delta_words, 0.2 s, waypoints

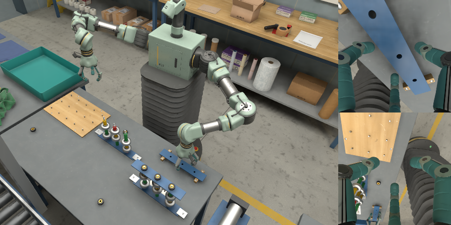R -391 897 1169, 0 100 0, 80 0 59, 60, tips 0 -38 146, 33 19 146, -33 19 147. L 129 1116 764, 0 100 0, -59 0 -81, 77, tips 0 47 147, 41 -23 146, -40 -23 146. Base. Camera 1136, 3 70 71, 100 -5 0

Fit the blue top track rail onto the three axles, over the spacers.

R right 0 tipaway 0 open 1t500499500i501500500m500500500 L down 6 tipaway 0 close 5t500496500i496502500m504502500 B500500500
